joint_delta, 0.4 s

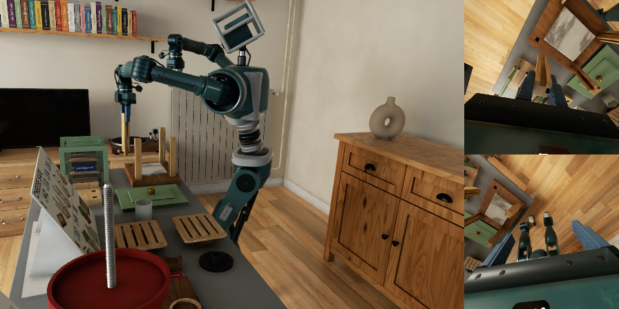R joints 123 36 -95 103 -61 98 -112, 397 -126 421, 0 0 -100, 0 -100 0, 110. L joints 107 31 -107 85 104 -84 -71, 520 153 272, 1 1 -100, -85 53 0, 26. Torso joints 441. Base. Camera -329 1637 593, 22 -94 -27, -97 -24 6

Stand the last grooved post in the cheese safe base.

R501500501499501501500500 L462443503482482529370474 T499 B500500500
